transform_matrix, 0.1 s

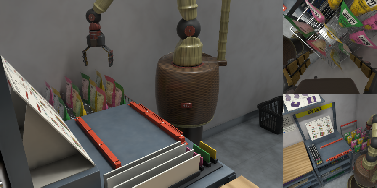R 81 -507 140, 0 0 -100, 0 -100 0, 132. Base. Camera 1493 -22 600, -90 -15 -40, -15 99 -3
matrix: 1.000 0.000 -0.002 0.081 0.000 -1.000 0.001 -0.507 -0.002 -0.001 -1.000 0.140; gripper: 0.132
base: 0.000 0.000 0.000

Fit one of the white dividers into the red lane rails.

matrix: 1.000 -0.017 -0.002 0.092 -0.017 -1.000 0.003 -0.500 -0.002 -0.003 -1.000 0.139; gripper: 0.092
